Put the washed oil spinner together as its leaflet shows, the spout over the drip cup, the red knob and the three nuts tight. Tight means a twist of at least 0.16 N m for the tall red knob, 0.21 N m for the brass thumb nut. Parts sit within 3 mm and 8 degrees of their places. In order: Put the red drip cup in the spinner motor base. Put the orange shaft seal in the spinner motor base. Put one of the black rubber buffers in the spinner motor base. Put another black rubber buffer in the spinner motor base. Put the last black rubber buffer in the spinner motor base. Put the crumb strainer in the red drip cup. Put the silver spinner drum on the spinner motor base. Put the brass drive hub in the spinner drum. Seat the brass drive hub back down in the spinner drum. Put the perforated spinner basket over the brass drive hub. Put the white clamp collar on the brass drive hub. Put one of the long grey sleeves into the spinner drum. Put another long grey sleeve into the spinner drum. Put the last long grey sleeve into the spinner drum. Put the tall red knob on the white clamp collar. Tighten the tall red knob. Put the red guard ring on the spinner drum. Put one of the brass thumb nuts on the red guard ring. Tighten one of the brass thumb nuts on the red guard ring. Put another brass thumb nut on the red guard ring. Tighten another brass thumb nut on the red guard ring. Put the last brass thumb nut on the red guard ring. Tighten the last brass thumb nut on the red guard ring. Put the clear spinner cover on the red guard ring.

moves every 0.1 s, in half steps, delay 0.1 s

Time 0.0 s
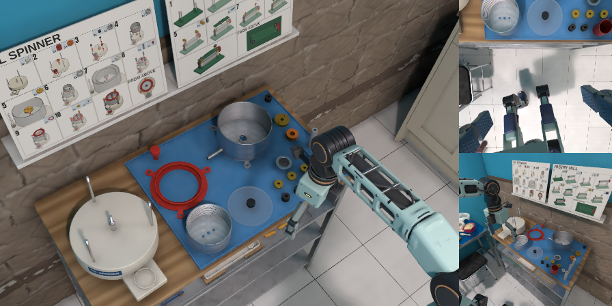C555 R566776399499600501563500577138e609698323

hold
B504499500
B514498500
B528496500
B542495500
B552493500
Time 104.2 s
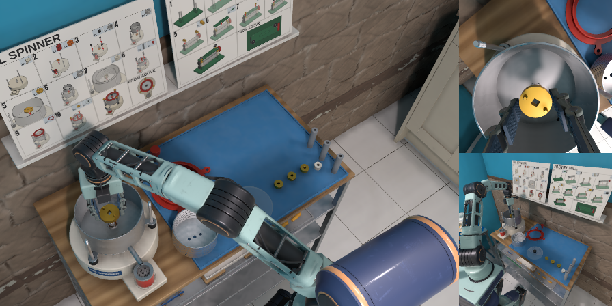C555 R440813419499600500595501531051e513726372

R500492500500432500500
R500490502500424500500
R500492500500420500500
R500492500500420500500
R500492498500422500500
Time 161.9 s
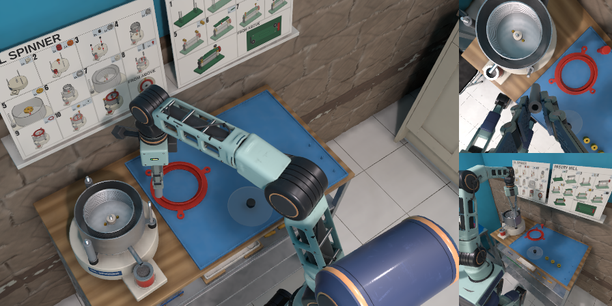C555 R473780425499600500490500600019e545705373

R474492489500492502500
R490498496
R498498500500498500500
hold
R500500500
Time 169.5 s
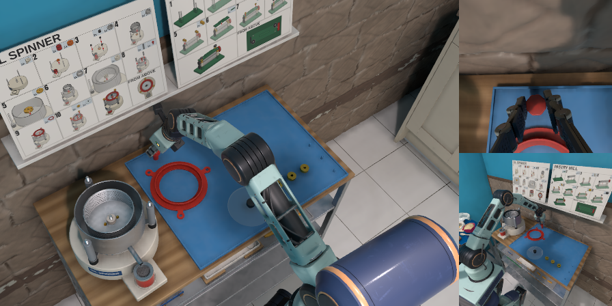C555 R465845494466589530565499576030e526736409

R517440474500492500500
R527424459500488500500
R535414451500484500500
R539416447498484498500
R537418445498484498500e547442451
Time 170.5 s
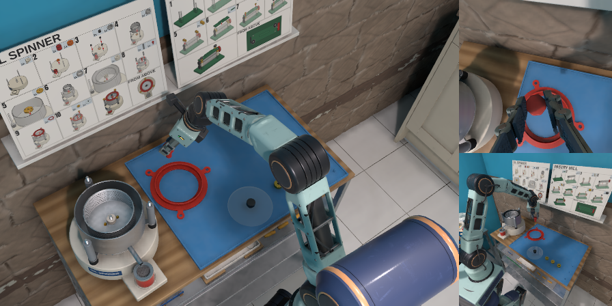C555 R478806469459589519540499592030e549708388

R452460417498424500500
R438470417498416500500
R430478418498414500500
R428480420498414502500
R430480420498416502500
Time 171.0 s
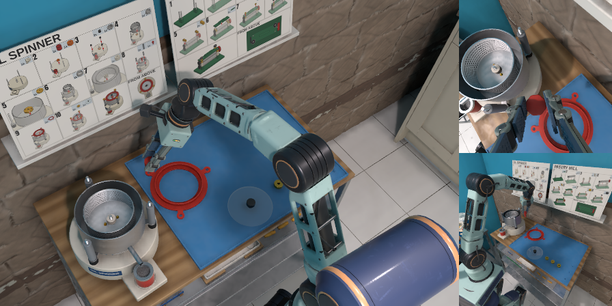C555 R465795447457590489472499596030e549709390

R432482422500416502500
R434486422500416500500
R436496426498416500500
R447514439498418502500
R459530453498422502500
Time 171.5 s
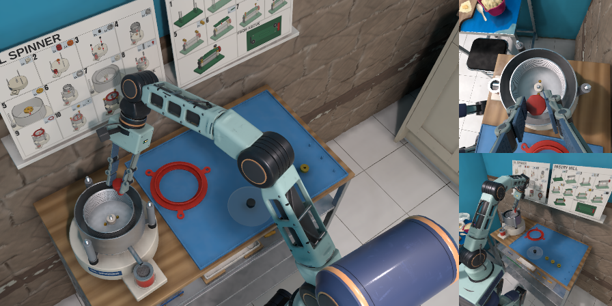C555 R447791427479590462412499547030e531724400

R475540469500436500500
R488542486500454500500
R498524496500476500500
R500508500
hold
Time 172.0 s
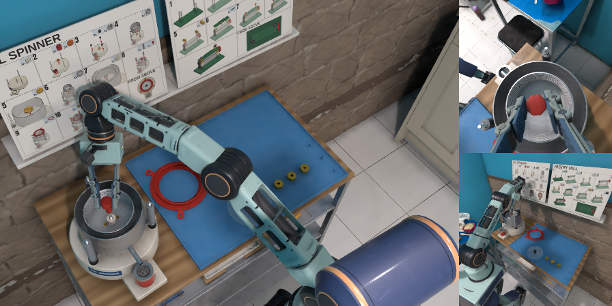C555 R441800420500590456400499498030e515743404

hold
R500518500498500502500
R500534500496500502500
R500532500496500502500
R500522500
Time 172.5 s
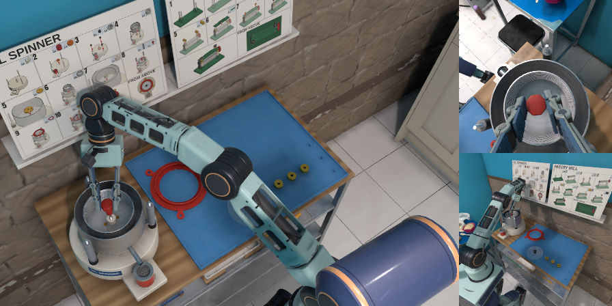C555 R441803420499589455400498497030e515744404

R500514500
R500514500
R500516500
R500514500
hold
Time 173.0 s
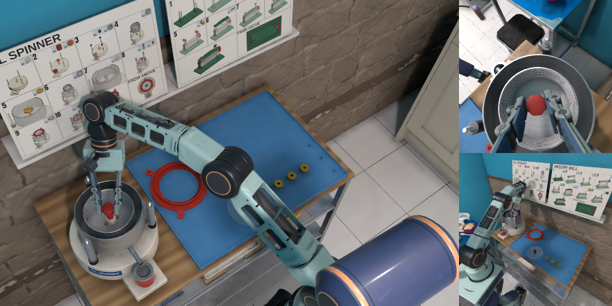C555 R441808420499589454400497497030e516744405

R500504500500502500500
R500504500500512500500
R500504500500526500500
R500504500500544500500e536444487
R500504500500558500500
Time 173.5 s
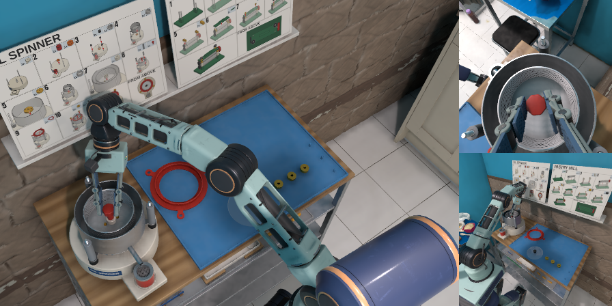C555 R441809420495589455400497507030e519740405

R500504500500572500500
R500504500500580498500
R500504500500584498500
R500504500500584498500
R500504498500584496500
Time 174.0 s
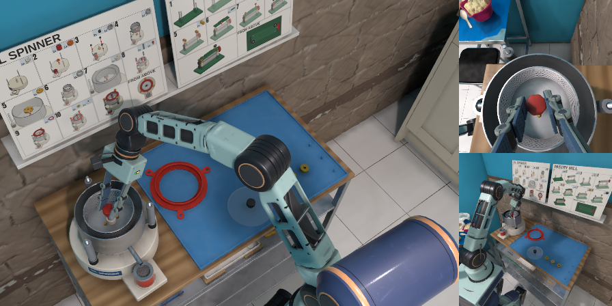C555 R441809420466588467427497568030e533720396

R500504498500582496500
R500506498500584496500
R500506500498582498500
R500506500498580498500
R502506500498580498500
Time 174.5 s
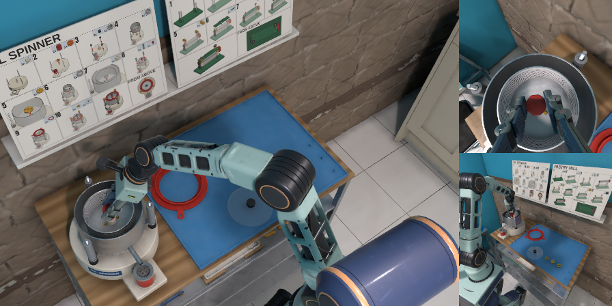C555 R441809419452588501497497600030e540708377

R502506500498580498500
R502508500498580498500
R502508500498582498500e448522417
R502506500498582500500e440534419
R502506500498584500500
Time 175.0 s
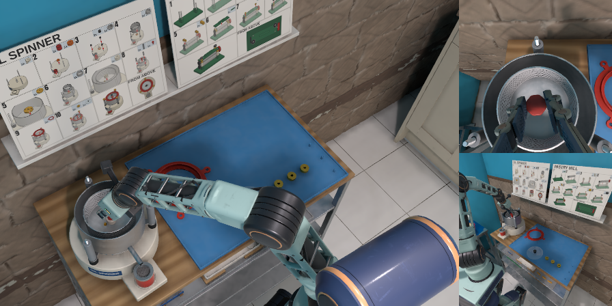C555 R441809419466588533567499574030e532709356

R502506502498586500500
R500506502500586500500
R500504502500586500500
R500504502502584500500
R500504502502584500500
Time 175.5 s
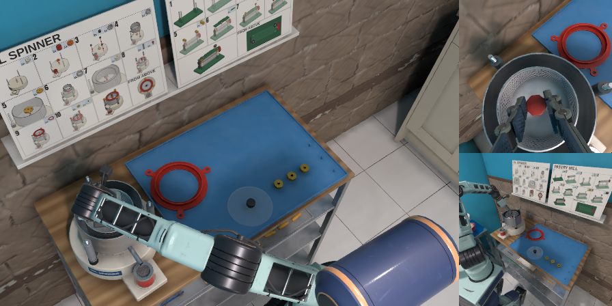C555 R440809419499589545600499504030e514724342

R500504502502582500500
R500504502502584500500
R500504502504576500500
R500504502502566500500
R498504502502552500500
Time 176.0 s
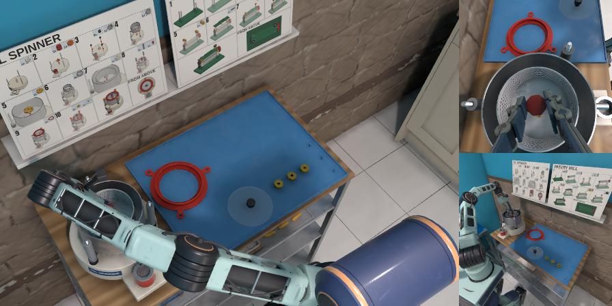C555 R440809418531589533575498433030e496747354

R498504502502538500500
R500504502502520500500
hold
R500504502502502500500
hold
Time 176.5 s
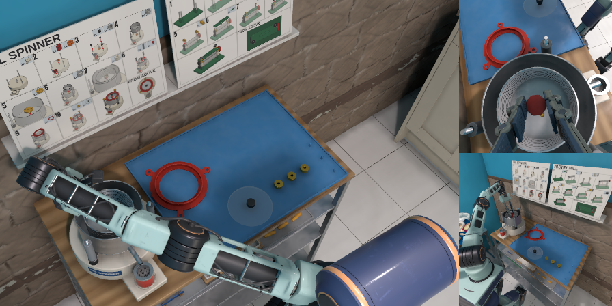C555 R440809419539589522552498414030e492758368

hold
R498504502500498500510
hold
hold
R500500498
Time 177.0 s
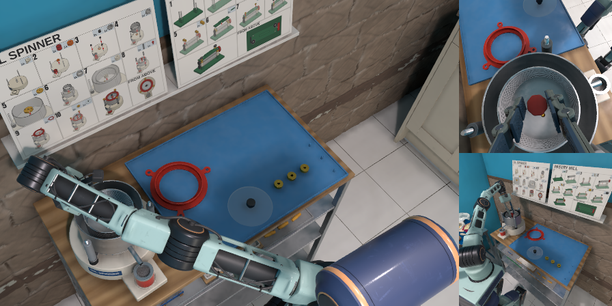C555 R440810419539589522551498414040e492758369

hold
R500500500500490502500
R500500498500478504500
R500498496498460504500
R500500498496444506500
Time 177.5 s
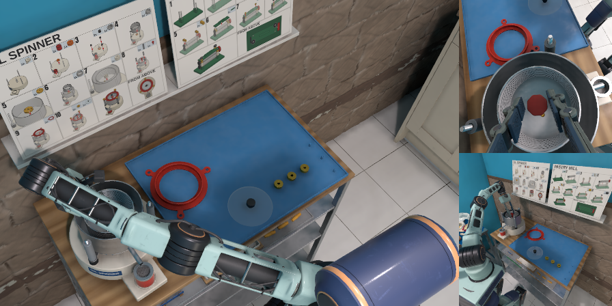C555 R440810419536590524558499418040e493753363

R502500498492432508500
R502498496490422506500
R500500496490416506500e559420465
R500502496488414504500
R502500496488416502500
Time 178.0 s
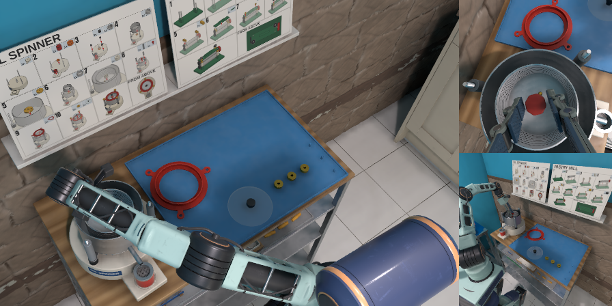C555 R440810418511594534595499470040e506732348

R502500498488416500500
R502500498488416498500
R504500500486416496500
R502500498486416494500
R502500500488416494500
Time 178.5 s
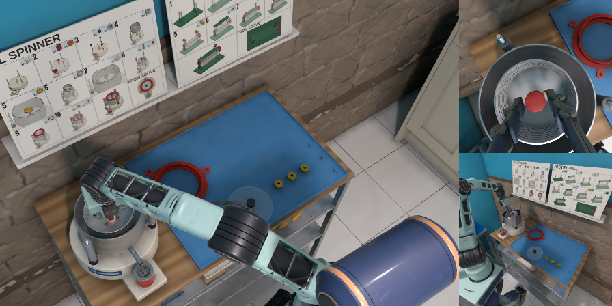C555 R441810418489597522588499547040e520718356

R502500500490416492500
R504500500492416490500
R502502500494416490500
R502502502496416488500e487516534
R502502502498416488500
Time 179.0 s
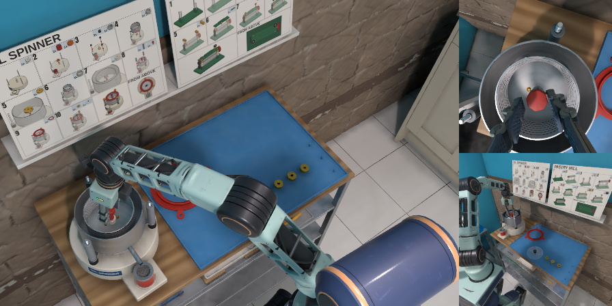C555 R442810418486599505529500596040e523717370

R502502500498416488500
R502502502502416488500
R498502500504416488500
R498502500504416492500
R498502500502416496500
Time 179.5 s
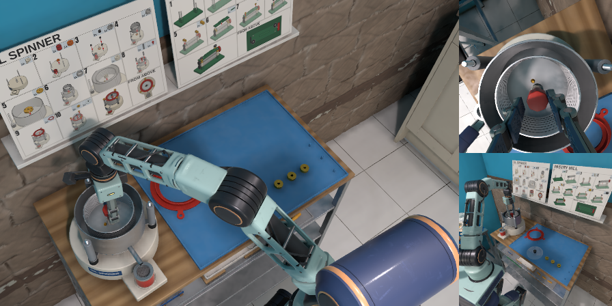C555 R442810419498600499452499588041e519722377

R498502500500416498500
R498500500498418500500
R498500500498416500500
R496500502500416500500e502502508
R496500500500416502500
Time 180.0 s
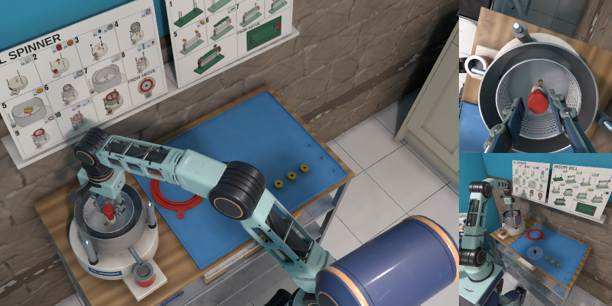C555 R442811419500600500407500536041e519723382

R496500500500418502500
R498500502500422500500
R496500500500432500500
R498500500500448500500
R500500500500462500460
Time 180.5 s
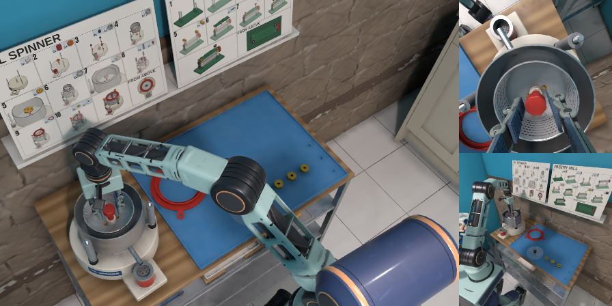C555 R441811419500600500410500457040e520724385

R498500500500480500500
hold
hold
R498500500500528502500
R498500500500558500500
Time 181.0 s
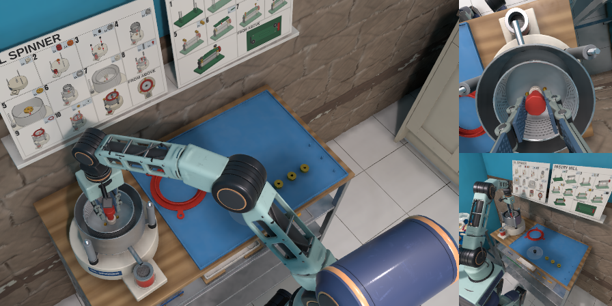C555 R441811419500600500419500441030e520724386

R498500500500584500500
R498500500500600500500
R498500500502608500500
R500500500502612500500
R500500500500610500500e489500474
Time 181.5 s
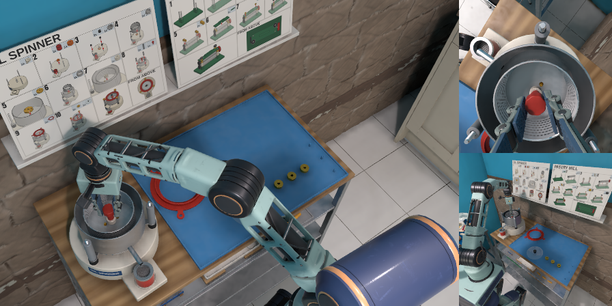C555 R441811419500600500401500515030e519724383

R500500500500610500500
R500500500502608500500
R500500500500608500500
R500500500500610498500
R500500498500608498500
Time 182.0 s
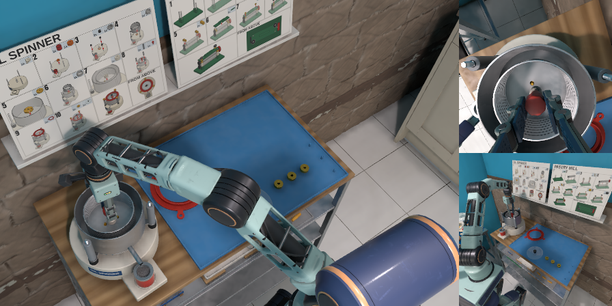C555 R440811419499600499463500593030e516724377

R500500498500610500500
R500500498500610500500
R500500498500612500500
R500500498500610500500
R500500498500608500500e485510476
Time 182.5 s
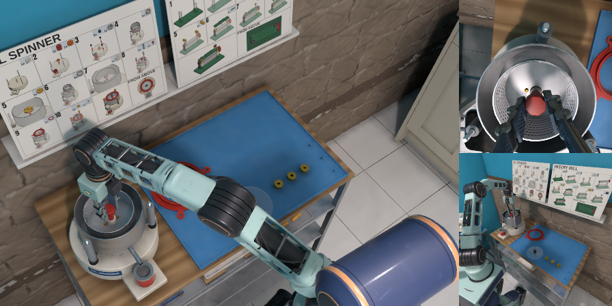C555 R440811419498600500560501580030e514725372

R500500498500608500500
R500500498500610500500
R500500500500610500500
R500500500500610500500
R500500500500610500500
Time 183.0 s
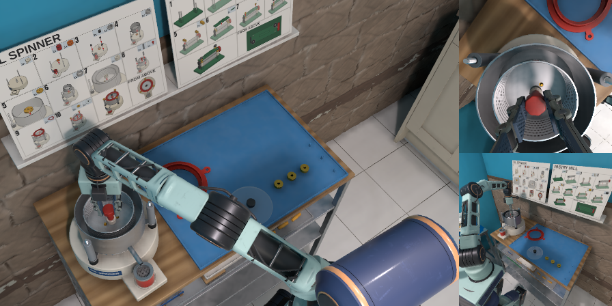C555 R440811419498600500600502491030e510727366

R500500500500608500500
R500500500500604500500
R498498500500590500500
R498498500500570500510e486514486
R498498500500542500500
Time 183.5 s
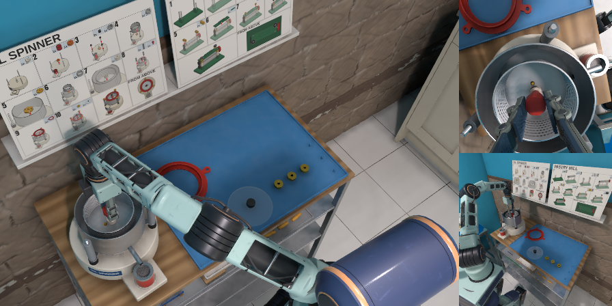C555 R441811419499600501549501413030e507730362

R500500500
hold
R502500502500494500500
R500500502500474500500
R500500500500448500500
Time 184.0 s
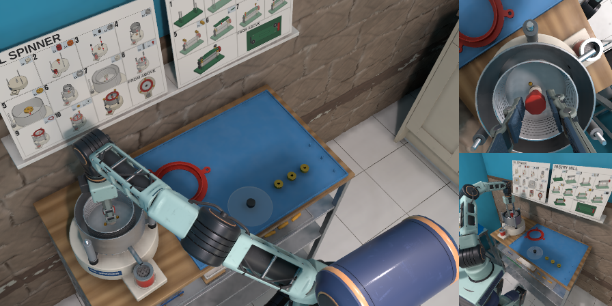C555 R440811419499600501534501406040e506731360

R500500500500422500500
R500500500500404500500
R500500500500396500500
R500500498500394500500
R500498500500394500500
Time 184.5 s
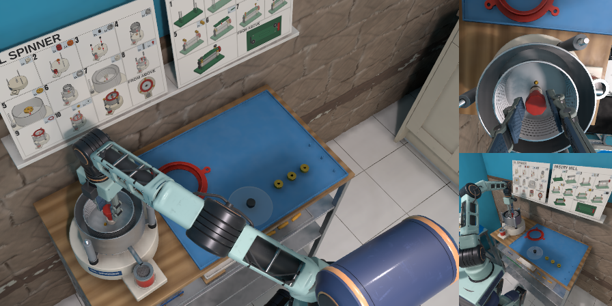C555 R440811419499600500588501452040e509728364

R500500500500394500500e508494516
R500500500500396500500
R500500498500394500500
R500500500500394500500
R500500500500396500500
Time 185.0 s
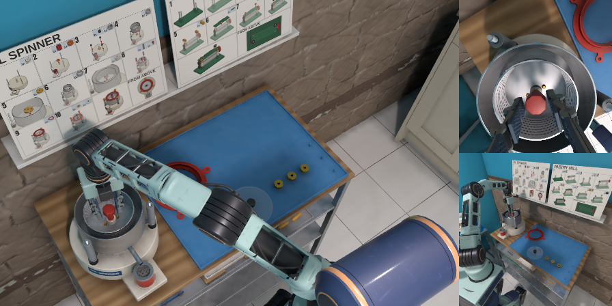C555 R440811419498600500588501547040e512726369

R500500500500396500500
R500498500500394500500
R500500500500394500500
R500500500500396500500e504498514
R500500500500396498500
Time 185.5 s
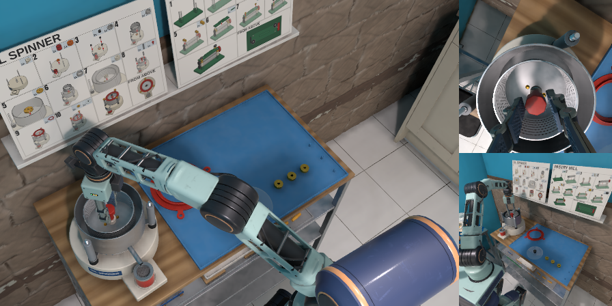C555 R440811419499600500509500600040e515724375

R500500498500396498500
R500500500498396500500
R500500500498396500500
R500500500500396500500
R500500498500396500500
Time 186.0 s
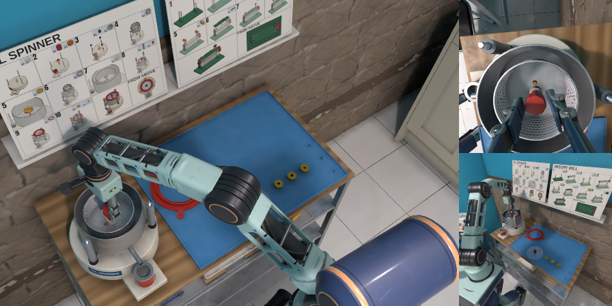C555 R440811419500600500422500563040e517724380

R500500500500396502500
R500500502500400502500
R500500500500414500500
R500500500500432500460e502500506
R500500500500462500500
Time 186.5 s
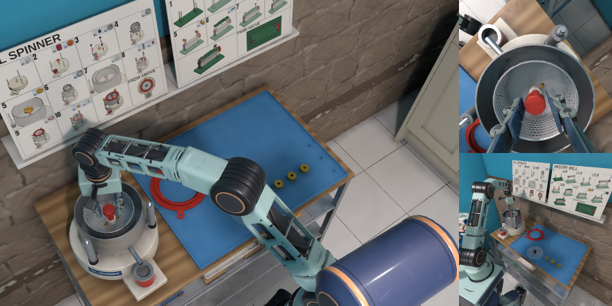C555 R440811419500600500403500476040e520724385

R500500500500486500500
hold
hold
hold
hold
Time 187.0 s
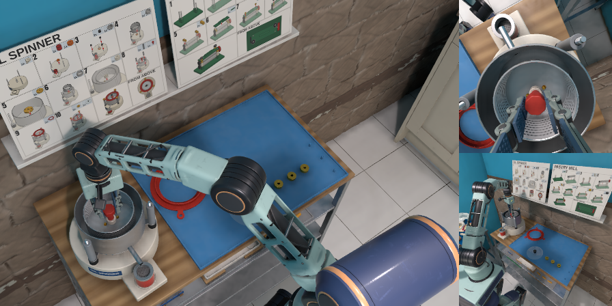C555 R441811419500600500409500459030e520724385

R498500500500528500500
R498500500500556500500
R500500500500580500500
R500500500500596500500
R500500500500602500500
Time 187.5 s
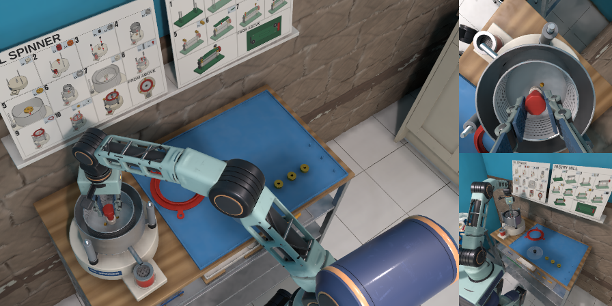C555 R441811419499600500400499504030e519724383

R500500500500606500500
R500500500500606500500
R500500498500606500500
R500500498500604500500
R500500498500604500500e487504476
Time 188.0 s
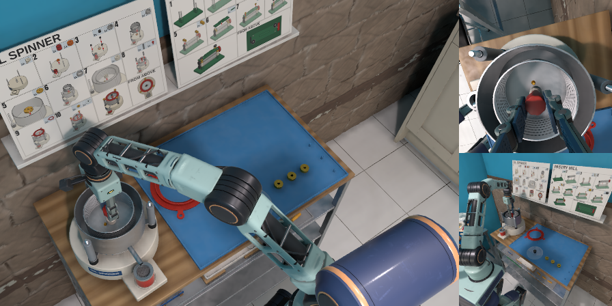C555 R440811419499600500447500585030e517724379

R500500498500606498500
R500500498500606498500
R500500498500604500500
R500500498500606500500
R500500498500604500500
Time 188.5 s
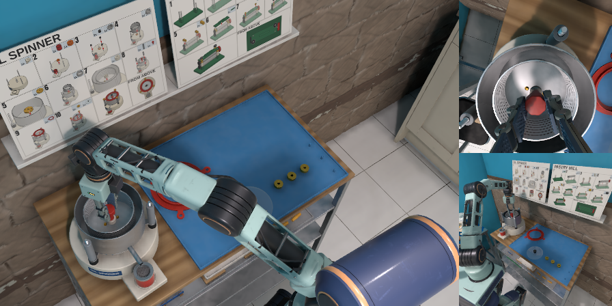C555 R440811419499600500542501591030e514725373

R500500498500604500500
R500500498500604500500
R500500498500604500500
R500500500500604500500e485512478
R500500500500604500500
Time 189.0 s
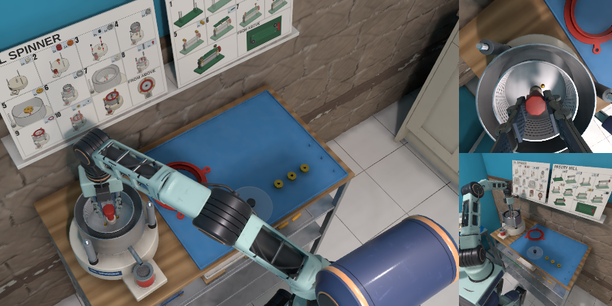C555 R440811419498600500599502515030e512726368

R500500500500604500500
R500498500500604500500
R500498500500604500500
R500498500500602500500
R498498500500588500500
